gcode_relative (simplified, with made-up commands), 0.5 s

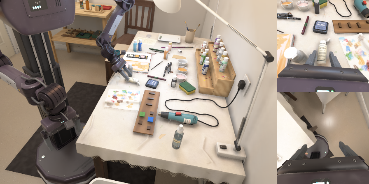R 403 -182 886, 0 0 -100, 0 -100 0, 110. L 184 411 793, 64 28 -72, 40 -92 0, 44. Base. Camera 907 -369 1491, -50 61 -61, 75 66 5

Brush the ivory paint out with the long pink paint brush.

T2 G91 G1 X-0.3 Y1.3 Z-20.1
